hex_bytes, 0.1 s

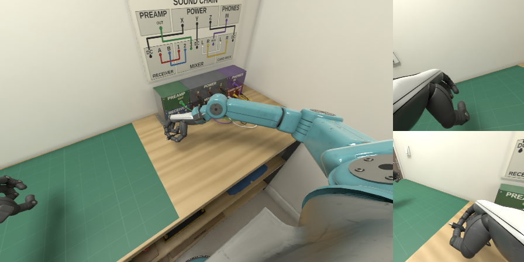R -100 418 370, -43 79 -44, -74 -3 67, 0, tips 19 37 105, 18 57 107, 7 45 63. L -445 391 158, 3 88 47, 76 29 -58, 12, tips 17 -28 107, 17 -66 108, 6 -44 74. Base. Head -33 45. Camera 510, 0 71 71, 100 0 0

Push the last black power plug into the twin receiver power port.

7C98327DA7407DD8F8FFF8078217E080D7E67E6800800800800800800800800800E0D800800800800800800800800800800800800800800
